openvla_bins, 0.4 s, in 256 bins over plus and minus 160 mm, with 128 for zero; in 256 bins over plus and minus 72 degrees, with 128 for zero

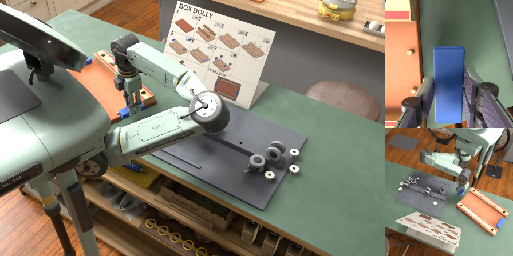R -211 -74 1410, -2 72 69, 60 56 -56, 31. Base. Camera 1894, 2 -72 -69

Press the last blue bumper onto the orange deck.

107 116 158 127 126 130 35 128 128 128
